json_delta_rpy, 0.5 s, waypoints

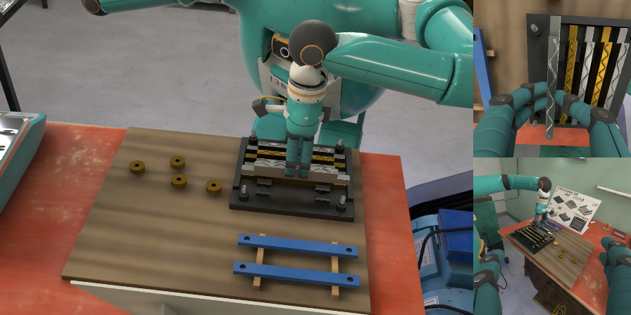R 248 -266 317, 63 71 -32, 78 -58 23, 126, tips 0 -75 146, 12 74 147, -12 74 147. L 484 101 90, 0 0 -100, -96 -26 0, 6, tips 0 11 145, 12 -12 146, -12 -12 146. Base. Camera 1238 272 725, -73 -27 -63, -38 93 3

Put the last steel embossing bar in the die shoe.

{"right": {"position": {"x": -0.2, "y": 0.0, "z": 0.0}}, "left": {"position": {"x": -1.5, "y": -1.2, "z": -17.8}, "rotation": {"roll": 0.0, "pitch": 0.0, "yaw": -0.5}, "grip": 0.00, "thumb": {"thumb_x": 0.0, "thumb_y": -23.1, "thumb_z": -13.5}, "index": {"index_x": 0.0, "index_y": 20.0, "index_z": -9.1}, "middle": {"middle_x": 0.0, "middle_y": 20.0, "middle_z": -9.1}}, "base": {"forward": -0.1, "left": 0.0, "turn_left": 0.0}}
